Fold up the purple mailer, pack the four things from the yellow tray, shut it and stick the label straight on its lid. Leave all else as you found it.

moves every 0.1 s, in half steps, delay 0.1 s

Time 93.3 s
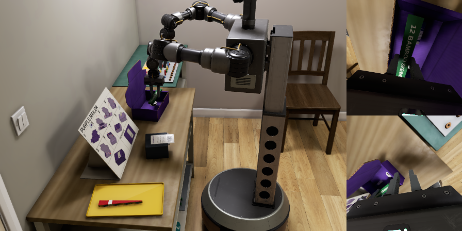C531 R477711755480598491568520570025e541632793 L468733697500600500403500525029e485642642

L500562500
L500580500
L500580500
L500562500
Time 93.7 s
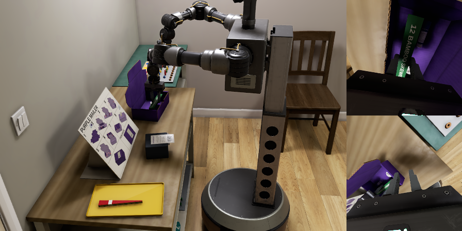C531 R477711755480598491568520570025e541632793 L468745697500600500403500525029e486651644

L500546498
L500534498500500500511
L500518500
hold
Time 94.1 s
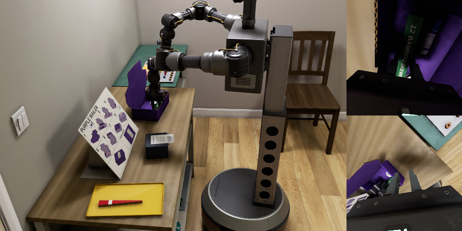C531 R477711755480598491568520570025e541632793 L468756696500600500403500525029e488659646

hold
hold
hold
hold
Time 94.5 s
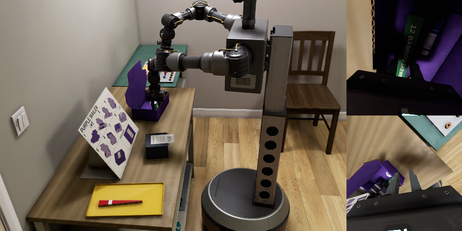C531 R477711755480598491568520570025e541632793 L468756697500600500403500525036e488659646

hold
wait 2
L500482500e496480503
L500460500
L500422500
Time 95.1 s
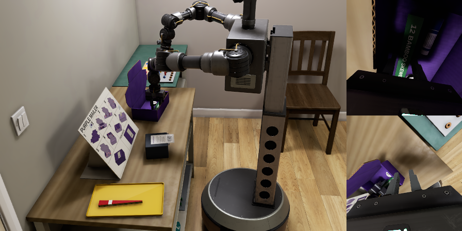C531 R477711755480598491568520570025e541632793 L468755697500600500403500525040e488658646

L501400492500500500497
L494400460498506502500
L488424425496514503500
L480458388494520503500
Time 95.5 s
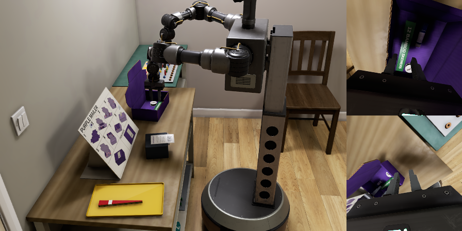C531 R477711755480598491568520570025e541632793 L467737694499600500404499526037e484644640

L477486366495524505500e465464384
L477500356495526505500
L477502356495528505500
L478500360495528505500
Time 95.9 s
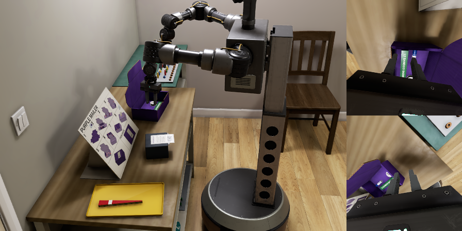C531 R477711755480598491568520570025e541632793 L462732668495600497409497542037e476636616

L478500360495526505500e497482381
L478502360495526505500e506482384
L475502358495526505500e514486382
L476502360495526505500e522488383
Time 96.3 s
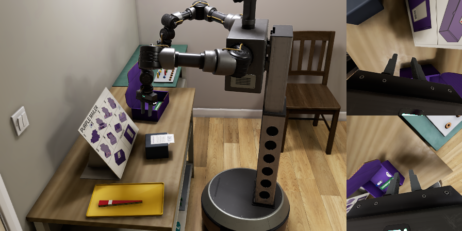C531 R477711755480598491568520570025e541632793 L457732638490599495420495559037e475632590

L476500360495526507500e531506374
L478500360495526507500e539516374
L477502356493526507500e547520377
L475500358495526507500e558522379
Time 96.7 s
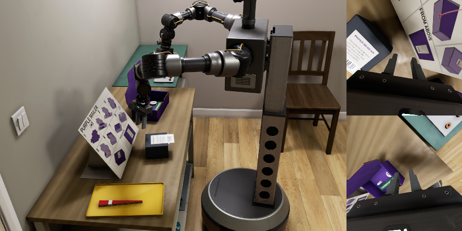C531 R477711755480598491568520570025e541632793 L452732609485599494433494574037e482633564

L476500360495526505500
L477500358493528505500
L476500362493528507500e572522407
L475500358495528507500
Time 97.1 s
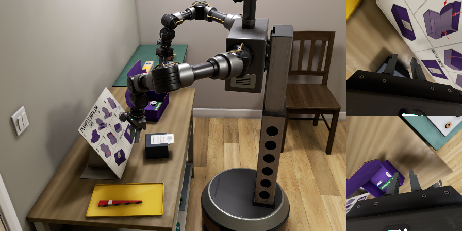C531 R477711755480598491568520570025e541632793 L447732579480598494448494585037e494637541

L477500358495526507500
L476500360495526507500
L476502362495528507500
L476500362493528507500
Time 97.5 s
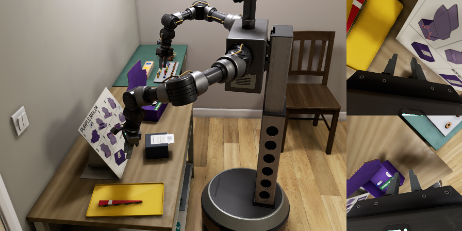C531 R477711755480598491568520570025e541632793 L442733549474597495466495594037e509641525

L476500360493526507500
L476500360495526507500
L477504366495526507500
L483530391495522505500
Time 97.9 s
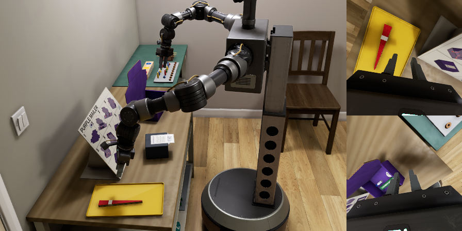C531 R477711755480598491568520570025e541632793 L437733520469595498485497599037e515644520

L486556423495516505500
L492562463
L496550488498504502500
L498526502
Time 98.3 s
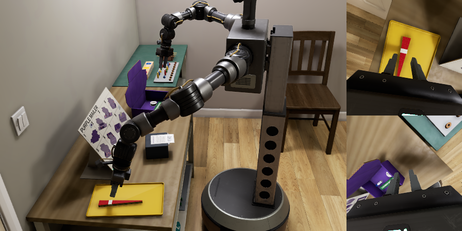C531 R477711755480598491568520570025e541632793 L434742502466594499496500600037e512650523

L501508504500500500500
hold
hold
hold
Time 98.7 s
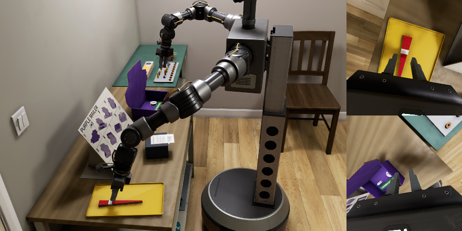C531 R477711755480598491568520570025e541632793 L434745502466594499497500600037e511651524

hold
hold
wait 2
L502508502
L504520499
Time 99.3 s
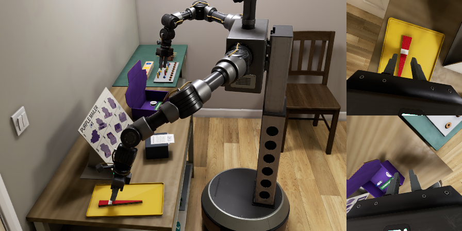C531 R477711755480598491568520570025e541632793 L434745502466594499497500600037e511651524

L504534499
L502542500500502500497
L502538500
L502526500
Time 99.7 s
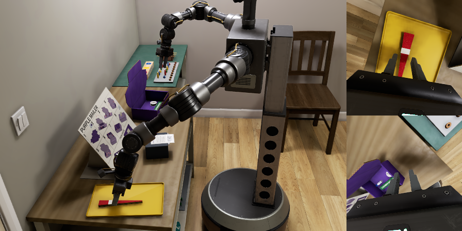C531 R477711755480598491568520570025e541632793 L435753502466594500498500600037e509655525

L502512500500500500497
hold
L502500500500500500497
hold
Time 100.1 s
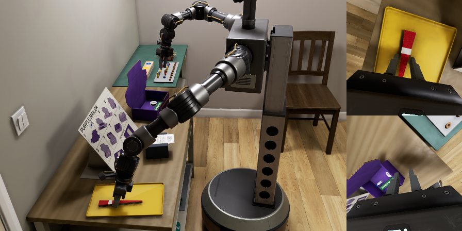C531 R477711755480598491568520570025e541632793 L435755502466594500498500600028e509657526

L500500500500500500497
hold
L500498500500500500497
hold
